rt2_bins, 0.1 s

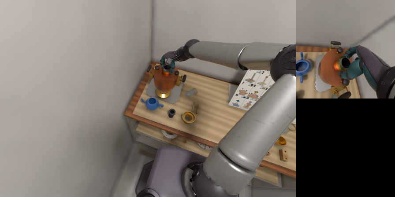R 569 267 264, -1 0 -100, 58 81 -1, 57, tips 15 12 125, 24 85 125, 6 83 126, -10 40 66, -21 39 60. Base. Camera 7 177 857, 48 18 -86, 35 -94 0

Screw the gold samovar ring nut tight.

0 128 128 128 128 128 100 153 129 135 126 127 125 128 128 125 127 128 128 126 128 128 126 128 128 128
